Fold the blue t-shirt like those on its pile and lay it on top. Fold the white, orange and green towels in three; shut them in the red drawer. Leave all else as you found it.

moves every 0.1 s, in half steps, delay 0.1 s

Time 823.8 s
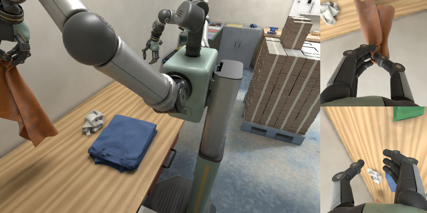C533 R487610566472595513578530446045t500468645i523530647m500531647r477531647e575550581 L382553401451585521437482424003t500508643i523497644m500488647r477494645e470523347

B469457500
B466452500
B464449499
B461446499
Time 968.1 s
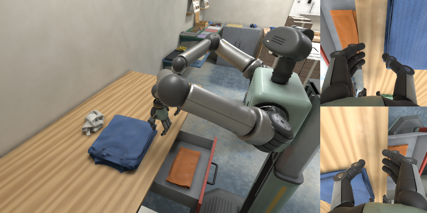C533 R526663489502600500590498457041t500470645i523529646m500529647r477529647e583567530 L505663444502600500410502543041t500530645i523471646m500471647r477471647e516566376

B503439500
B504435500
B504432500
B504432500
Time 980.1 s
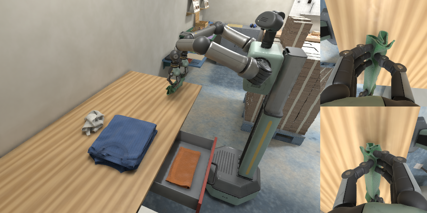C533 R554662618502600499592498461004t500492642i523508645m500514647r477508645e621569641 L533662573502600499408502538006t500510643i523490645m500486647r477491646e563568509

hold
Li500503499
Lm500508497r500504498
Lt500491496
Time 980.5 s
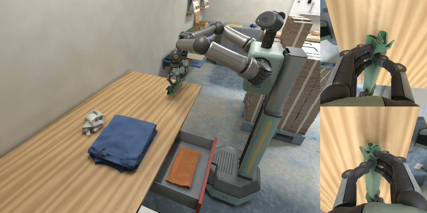C533 R554661618502600499592498461004t500492642i523508645m500514647r477508645e621569641 L533662573502600499408502538006t500510643i523490645m500486647r477491646e563568509

hold
hold
hold
hold
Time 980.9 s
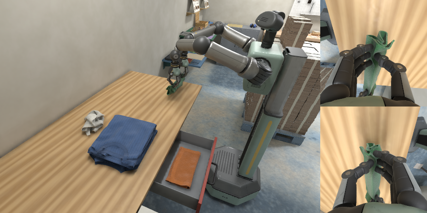C533 R554661617502600499592498461004t500492642i523508645m500514647r477508645e621569641 L533662573502600499408502538006t500510643i523490645m500486647r477491645e563568509

hold
hold
hold
hold
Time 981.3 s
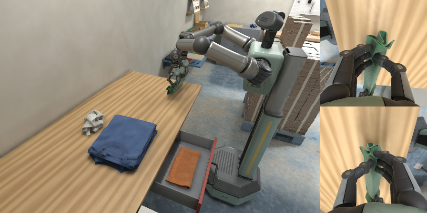C533 R554662617502600499592498461004t500492642i523508645m500514647r477508645e621569641 L533662573502600499408502538006t500510643i523490645m500486647r477491645e563568509

hold
hold
hold
hold
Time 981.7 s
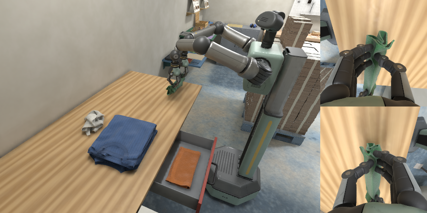C533 R554662617502600499592498461004t500492642i523508645m500514647r477508645e621569641 L533662573502600499408502538006t500510643i523490645m500486647r477491645e563568509

hold
hold
R527500488503500502500 L527500488502500504500
R552500480503500505500 L553500478502500507500
R561500475502500507500 L565500473502500507500e497488456
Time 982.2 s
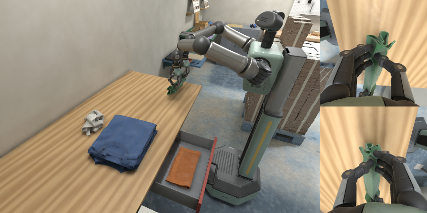C533 R557662616501600500592500461004t500492642i523507645m500514647r477508645e623568643 L536662572500600500408500538006t500510643i523490645m500486647r477492645e562568506

R561500475502500507500 L565500473502500507500
R560502476502500507500 L561502475503502505500
R557502477502500507500e524494522 L558504475503502505500
R557504477503500505500e520492516 L560502473502500507500
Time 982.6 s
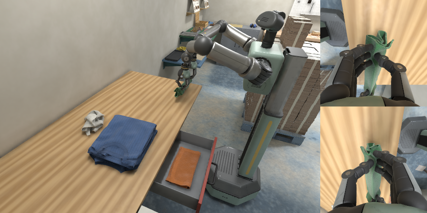C533 R571662611495600502592506461004t500492642i523507645m500513647r477508645e629567651 L550663566495600502408494539006t500510643i523490645m500486647r477492645e561566496

R559502478503502505500e516496515 L560500473501500506500
R560502476502502507500e516498515 L561500475502502504500
R560502476502500507500 L561502475503502505500i500503499
R560502476503500505500 L561502475502500507500
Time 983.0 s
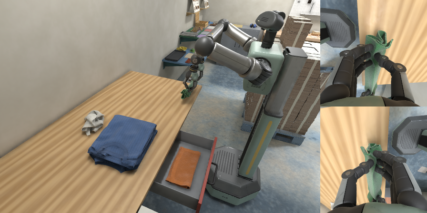C533 R583663605490599504591511460004t500492642i523507645m500513647r477508645e634566655 L563663561490599504409489539006t500510643i523491645m500486647r477492645e562565491

R557500477503500505500 L560502473502500507500
R557500477502500507500e509474492 L560502473503500505500
R556502478502502507500e507466485 L556502475503500505500
R537500486 L537500483
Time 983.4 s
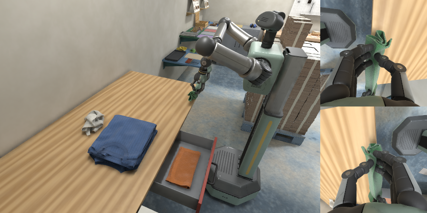C533 R594664601485599506591516461004t500492643i523507645m500513647r477508645e636563655 L574664556485599506409484539006t500510643i523491645m500486647r477492645e562564488

L515500494
R500500500
hold
hold
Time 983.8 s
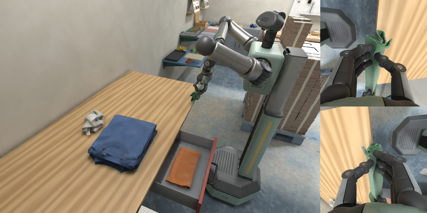C533 R598664599484598507590518460004t500492643i523507645m500513647r477508645e637560654 L578664554484598507410482539006t500510643i523491645m500487647r477492645e562563489

hold
R504496498
hold
hold
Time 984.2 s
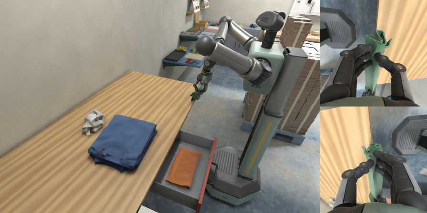C533 R598664599484598507590517460004t500492643i523507645m500513647r477508645e637560654 L578664554484598507410483539006t500510643i523491645m500487647r477492645e562563489

hold
B500501500
B500506500
R502498497 B499513500
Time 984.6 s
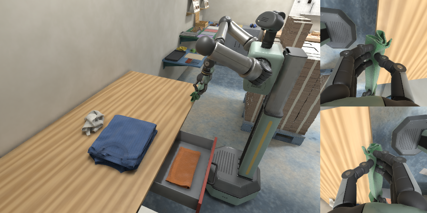C533 R598664599484598507590517460004t500492643i523507645m500513647r477508645e637560654 L578664554484599507410483539006t500510643i523491645m500487647r477492645e562563489

B499520499
B499527499
B498534499
B498541499
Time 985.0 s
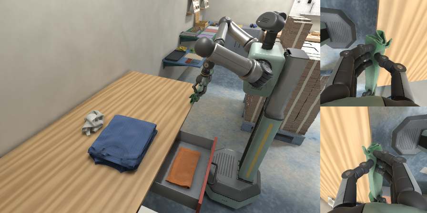C533 R595664590484598507590517460004t500492643i523507645m500513647r477508645e634560646 L575664545484598507410483539006t500510643i523491645m500487647r477492645e559563481

B498546499
B498551499
B497556499
B497561499
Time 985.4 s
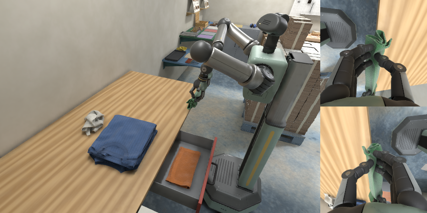C533 R587664571484598507590517460004t500492643i523507645m500513647r477508645e627560628 L567664526484598507410483540006t500510643i523491645m500487647r477492645e552563463

R501498496 B497563498
B497565498
B496568498
B496570498
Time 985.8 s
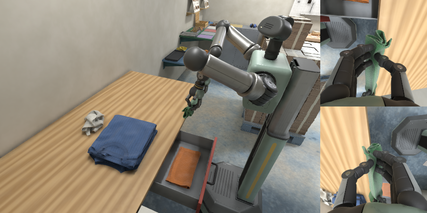C533 R577664544484598507590517459004t500492643i523507645m500513647r477508645e617560602 L556664499484598507410483540006t500510643i523491645m500487647r477492645e541563438

B497571498
B497569499
B497569499
B496569498
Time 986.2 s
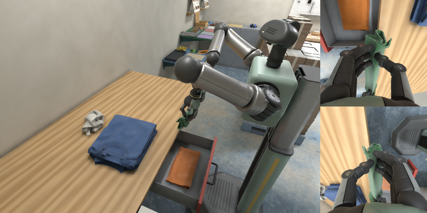C533 R566664515484598507589517459004t500492643i523507645m500513647r477508645e606560573 L545664471484599507410483540006t500510643i523491645m500487647r477492645e529563410

B497565498
B497561499
B497558499
B497553498
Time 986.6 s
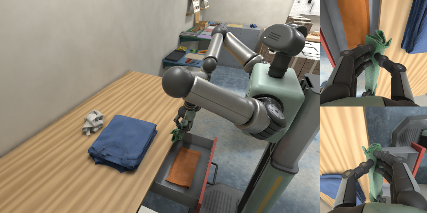C533 R555664489484598508589517458004t500492643i523507645m500513647r477508645e596560546 L534664445484598507410483541006t500510643i523491645m500487647r477492645e518563383

B498549499
B498543499
B498536499
B499530499
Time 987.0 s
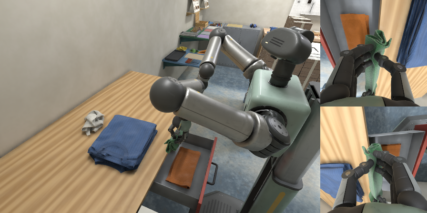C533 R548664472484598508589517458004t500492643i523507645m500513647r477508645e588560526 L527664427484598508411483541006t500510643i523491645m500487647r477492645e510563363

B499523499
B499516500
B499509500
hold
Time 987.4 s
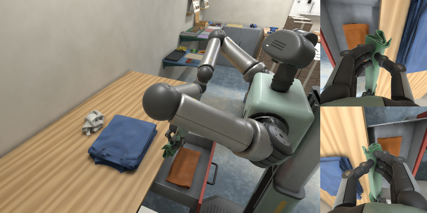C533 R544664462484598508589517458004t500492643i523507645m500513647r477508645e584560517 L523664417484599508411483541006t500510643i523491645m500487647r477492645e505563354

hold
hold
hold
hold
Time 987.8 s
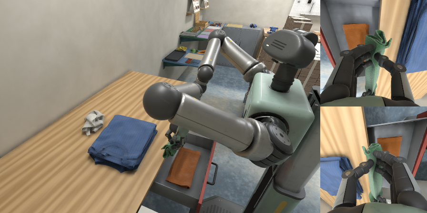C533 R544664462484598507589517458004t500492643i523507645m500513647r477508645e584560516 L523664418484598507411483541006t500510643i523491645m500487647r477492645e505563353

hold
R506512489 L509512489
R510528485500498503500 L515526481500498503500
R509536482502496504500 L515534478502498504500
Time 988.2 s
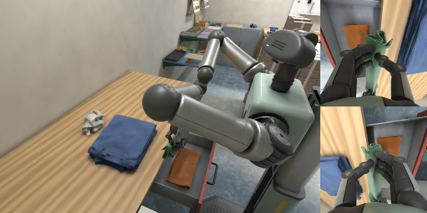C533 R545666461484598508589518458004t500492643i523507645m500513647r477508645e583561515 L524666416484598507411483541006t500510643i523491645m500487647r477492645e505564353

R508536483 L512536482502498504500
R507538488502498504500 L508538486502498504500
R505540494 L506538492
R504540498 L504540495502500501500
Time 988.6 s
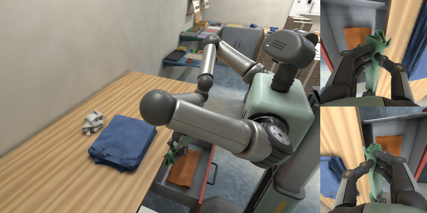C533 R546675458481598508589521460004t500492643i523507645m500513647r477508645e577566513 L526675413481598508411479540006t500510643i523491645m500487647r477492645e503569355

R502540501502500501500 L503540500
R502540501e482526493 L503540500500500503500
R503540500500500503500 L501540498
R503540500 L500540500e494528511
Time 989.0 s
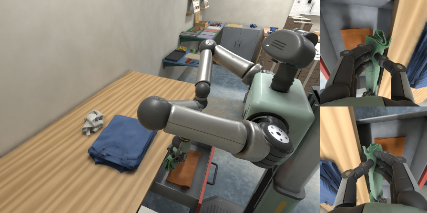C533 R546684458481598509589521460004t500492643i523507645m500513647r477508645e572573511 L526684413480598509411478540006t500510643i523491645m500487647r477492645e501576358

R502542501 L500540500502500501500e495530509
R496540502 L499540502e493532505
R496540502498500499500 L496540502501500498500e494532501
R497540500498500496500 L496540502498500496500
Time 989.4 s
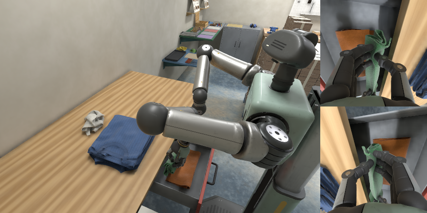C533 R545693458480598509589522460004t500492643i523507645m500513647r477508645e570580511 L525693413480597509411478540006t500510643i523491645m500487647r477492645e500583360

R503538500498500493500 L500538500497500495500
R511534496496500489500 L512534494496500489500
R522530492493500487500 L523530490494500485500
R527528488492500484500 L527526488492500484500
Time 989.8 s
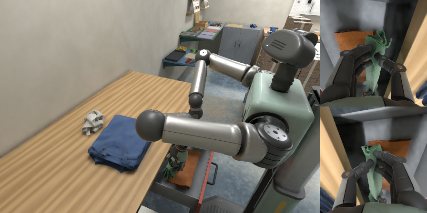C533 R546702458487599506590515460004t500492643i523507645m500513647r477508645e568587511 L526702412486599506410485540006t500510643i523491645m500486647r477492645e499590360

R526524490491500483500 L526524490494500482500
R516514492494500488500 L516514492494500488500
R507504498 L507504498
hold
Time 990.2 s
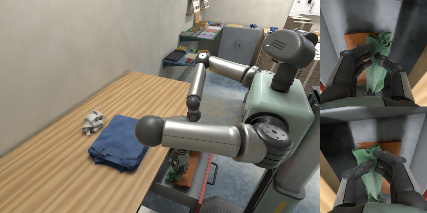C533 R550706456497600502591504459004t500492642i523507645m500513647r477508645e569591513 L530706411496600501409496541006t500510643i523491645m500486647r477492645e498594359

hold
R501498498 L501498498
hold
R500500500
R500500503
hold
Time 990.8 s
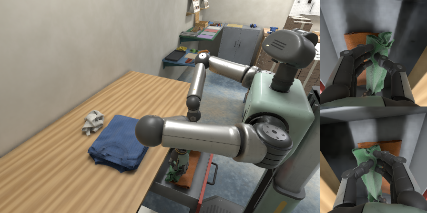C533 R550706456497600502591504459004t500492642i523507645m500513647r477508645e569592512 L530706411496600501409496541006t500510643i523491645m500486647r477492645e498594360

hold
hold
R508504496497500495500 L510504497498500493500
R517510495496500489500 L517508495496500489500
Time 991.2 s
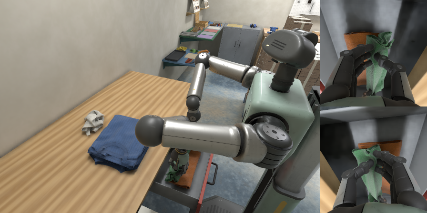C533 R550707456497600501591503459004t500492642i523507645m500513647r477508645e569592513 L531707411497600501409497541006t500510643i523491645m500486647r477492645e498594360

R518512497494500488500 L517510495494500488500t500492497
R517510495494500488500t500507497 L517512495494500488500
R517510495494500488500 L517512495494500488500i500503499
R516512492494500488500e497506498 L516512492494500488500
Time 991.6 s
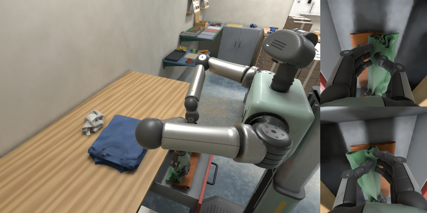C533 R554709455507600497591493459003t500492642i523507645m500514647r477508645e569594514 L534709410506600497409507541005t500509643i523491645m500486647r477492645e498597359

R518514494494500488500r500497499e497510495 L516512492494500488500
R516512492496500489500 L516512492494500488500
R515514494496500492500i500498499 L516514492
R515514494 L513516493
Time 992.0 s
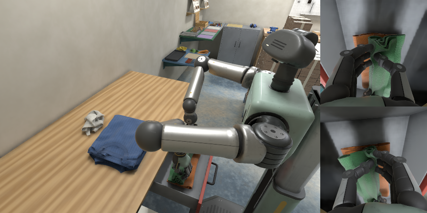C533 R557712453515599493590483460003t500493642i523507645m500513647r477507645e569596513 L537712408515599493410517540005t500509643i523491645m500486647r477492645e498600360

R510510497 L509510495
R506504499 Li500503499
hold
hold
R504492501499500494500 L504494498498500493500m500509497r500504499
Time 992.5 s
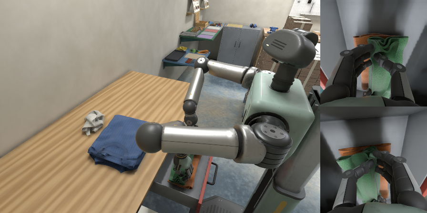C533 R559714453516598493590483460003t500493642i523507645m500513647r477508645e569598513 L539714408515599493410517540005t500509643i523491645m500486647r477492645e498601360

R506484502496500489500 L506486499494500488500
R504482501494500488500 L504482501493500487500
R503480500494500485500 L503480500493500487500
R503480500494500485500 L501480498493500487500t500492497i500503499
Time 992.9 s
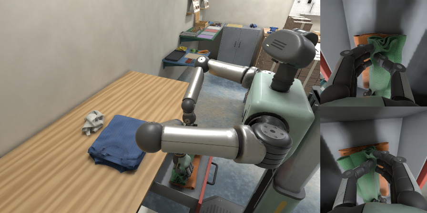C533 R559712453522597490589476461003t500493642i523507645m500513647r477508645e569597514 L540712408522597490412525540005t500509643i523491645m500486647r477492646e498601360

R503482500494500488500 L501480498496498486500
R503488500496500492500 L503488500496498492500
L501496498i500503499
Lr500505498
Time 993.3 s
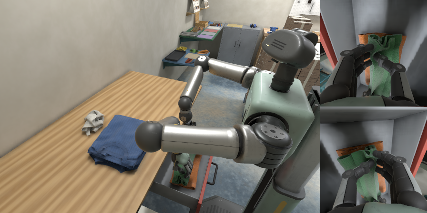C533 R560708453531594487586466462002t500493642i523507645m500513647r477508645e569596514 L540708407531594486414534538005t500509643i523492645m500486647r477492646e498599359

Lt500492496
hold
hold
R507494498 L507494498
R512490497 L512490497
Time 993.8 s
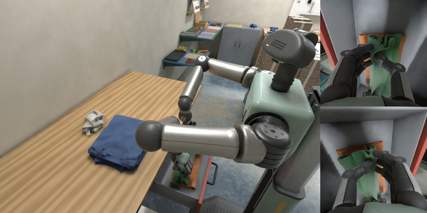C533 R560708453531594487586466462002t500493642i523507645m500513647r477508645e569596514 L540708407531594486414534538005t500508643i523492645m500486647r477492646e498599359

R515490497 L517490495
R518492497 L518492494e499494502
R518494494 L518494494e499496502
R516496492 L516496492e499496502
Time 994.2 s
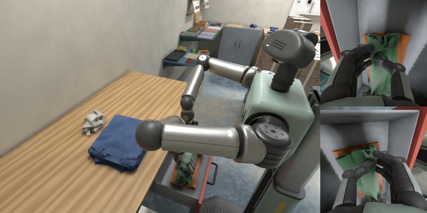C533 R563706452531594487586466462002t500493642i523507645m500513647r477508645e570595515 L543706407531594486414534538005t500508643i523492645m500486647r477492646e498598359

R511498496 L509498495
L504498498
R503500500
L503498500
hold
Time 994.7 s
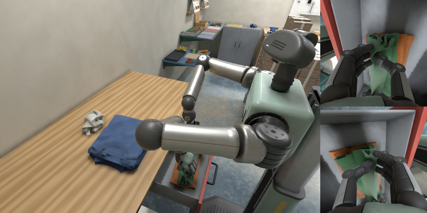C533 R565706451531594487586466462002t500493642i523507645m500513647r477507645e570595515 L545706406531594486414534538005t500508643i523492645m500486647r477492646e498598359

hold
R503498500
R504498501 L502500501
hold
L503498500
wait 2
R500508500500500503500 L500508500502500501500
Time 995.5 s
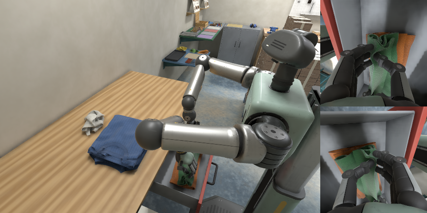C533 R565706451531594487586466462002t500493642i523507645m500513647r477507645e571595515 L545706406531594486414534538005t500508643i523492645m500486647r477492646e498598360

R500516500502500504500 L500516500502500504500
R499518502503500505500 L497518500503500505500
R496516502504500508500 L496516502504500508500
R493516502503500510500 L493514502504500511500
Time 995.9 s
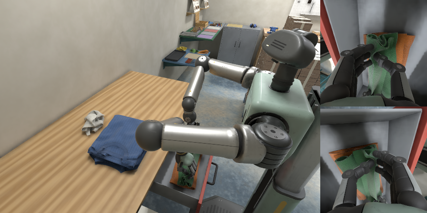C533 R564709452529595488587469462002t500493642i523507645m500513647r477507645e570597515 L544709406529595487413532538005t500508643i523492645m500486647r477492646e498600360

R492514504504500511500 L492512504504500511500
R488510506506500512500 L489512504505500509500
R487508507506500512500 L486510504506500512500i500503499
R487506507506500512500 L485506506506500512500m500509497
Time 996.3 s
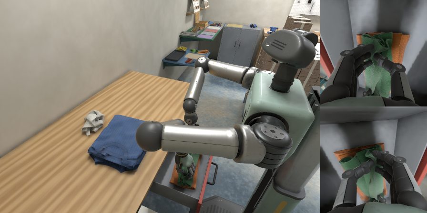C533 R562712453521597491589477461002t500493642i523507644m500513647r477507645e570598514 L542712408522597491411524539005t500509643i523492645m500486647r477492646e498601360

R487504507506500512500 L485504506506500512500
R484504508507500513500e494492495 L484504508506500515500
R487502507506500515500 L485504506506500515500
R492502504t500507497 L490502503
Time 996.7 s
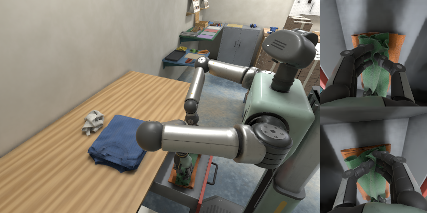C533 R558714454512599495591487460003t500493642i523507644m500513647r477507645e569598514 L538713409512599495409513540005t500509643i523492645m500487647r477492646e498600361

L497502500502500504500
R502500501
hold
hold
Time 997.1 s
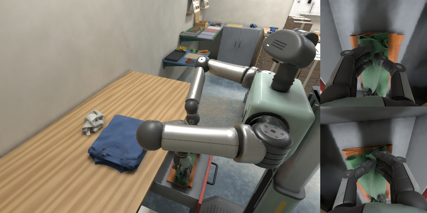C533 R557714455508600496591491460003t500493642i523507644m500513647r477507645e569597514 L537713410508600497409509540005t500509643i523492645m500487647r477492645e498600361

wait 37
R507488495 L507488495
R511474493502500501500 L510476490
R508468493502500504500 L509470492500500503500
R504466495504500508500 L504466495502500507500
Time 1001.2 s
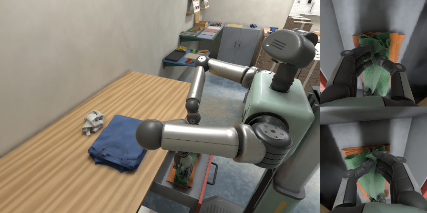C533 R558711454508600497591491460003t500493642i523507644m500513647r477507645e570596514 L538711409508600497409509540005t500509643i523492645m500487647r477492645e498599361

R500466500505500509500 L498466499504500511500
R493468502506500512500 L496468502506500512500
R492470504506500512500 L492468504507500513500
R489468504507500513500 L489470504506500512500
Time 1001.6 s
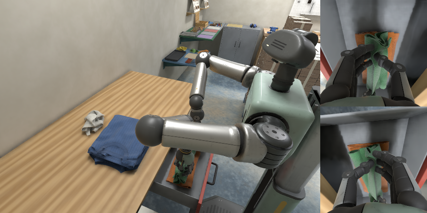C533 R558705454502600499591498460003t500493642i523506644m500513647r477507645e570590514 L538705409502600499409502541005t500509643i523492645m500487647r477493645e498594360

R488470506506500512500 L488470506504500514500
R488470506504500511500 L488470506504500511500e505470509
R487472507504500511500 L487472507504500511500
R484474508506500512500e501474496 L484474508504500511500
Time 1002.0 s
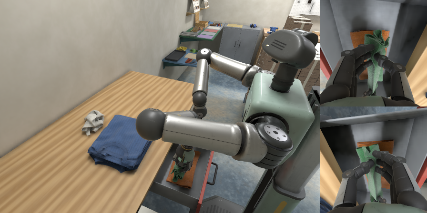C533 R554698455492600504591509460003t500493643i523506644m500513647r477507645e570585513 L534697410492600504409491540004t500509643i523493645m500487647r477493645e499588361

R480482509506500512500e499480494 L481482508506500512500
R476490511506500512500e500490497 L475490508506500512500
R473498512505500509500e498500499 L473498512504500511500
R476502511504500508500e500502500 L474502513504500508500
